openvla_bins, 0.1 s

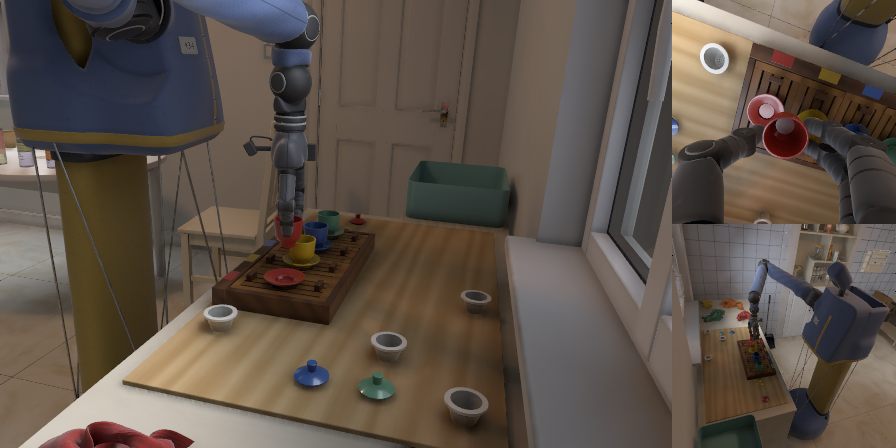R -93 -7 1037, -4 95 31, 0 -31 95, 46, tips 0 -34 176, 15 34 178, -15 34 178. Base. Camera 475, 4 -95 -30

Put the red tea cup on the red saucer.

126 139 123 128 128 128 52 128 128 128 128 128 128 128 128 128 128 128 128
